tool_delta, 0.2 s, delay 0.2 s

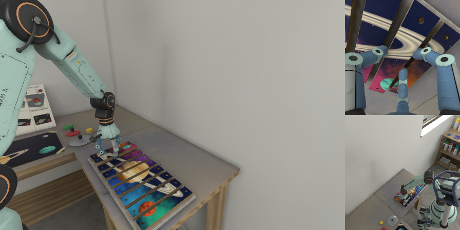R -285 448 668, 1 100 -1, -65 2 76, 44, tips 0 -36 147, 23 14 146, -23 15 145. Base. Camera 485, 0 37 93, 100 1 0

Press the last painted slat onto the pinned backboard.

R500500510500500500485t500512497i500491499m501492498
